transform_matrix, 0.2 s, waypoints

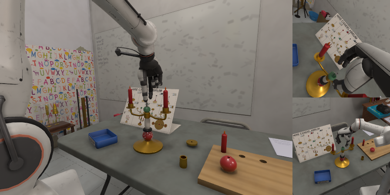R 547 280 264, 1 -1 -100, 70 71 0, 58, tips 21 27 177, 34 106 178, 9 106 178, -14 57 94, -30 55 84. Base. Camera 127 -311 378, 57 81 -16, 82 -58 -3
matrix: -0.710 0.705 0.005 0.547 0.705 0.710 -0.010 0.280 -0.010 -0.003 -1.000 0.264; gripper: 0.058; thumb: 0.021 0.027 0.177; index: 0.034 0.106 0.178; middle: 0.009 0.106 0.178; ring: -0.014 0.057 0.094; little: -0.030 0.055 0.084
base: 0.000 0.000 0.000

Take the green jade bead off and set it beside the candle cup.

matrix: -0.711 0.703 -0.005 0.544 0.703 0.711 -0.011 0.279 -0.004 -0.011 -1.000 0.262; little: -0.031 0.056 0.084
